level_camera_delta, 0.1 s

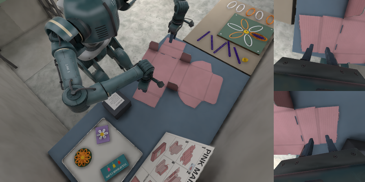R 26 713 374, 3 100 8, -34 9 -94, 40. L 216 712 739, -5 100 -8, -57 -10 -82, 40. Base. Camera 782, -3 90 44, 100 4 0

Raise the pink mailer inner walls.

R490510457499495501500 L531509533501505499500 B500500500
